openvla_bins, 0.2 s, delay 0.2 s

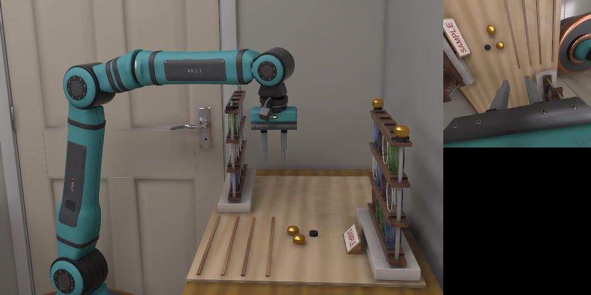R 132 18 1456, 4 94 34, -100 0 10, 33. Camera 560, -3 -97 -23

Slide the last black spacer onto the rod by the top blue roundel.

151 157 116 121 128 128 76
